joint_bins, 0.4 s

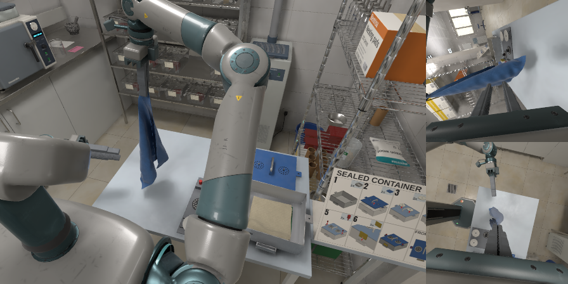R joints 124 3 -90 72 -55 94 -21, 556 111 499, -1 14 -99, 100 7 0, 2. L joints 2 57 -1 115 125 -56 19, 508 265 207, 30 -93 -21, 5 24 -97, 30. Torso joints 768. Base. Camera -52 -285 912, 71 19 -68, 27 -96 2

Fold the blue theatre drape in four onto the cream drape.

131 129 124 132 128 123 153 6 119 117 139 139 112 130 88 61 128 128 128 128
